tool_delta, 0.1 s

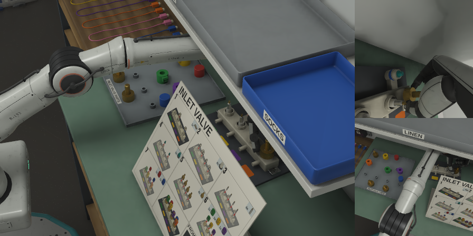R 210 1066 1042, -15 87 -46, 94 -2 -35, 19, tips 20 38 177, 22 93 178, 10 64 89, -14 61 79, -31 60 72. Base. Camera 1130, -2 68 74, 100 3 0

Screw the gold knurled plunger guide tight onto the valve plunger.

R500499500485489478502t499498500i500502500m500500500r500500500l501500500 B500500500
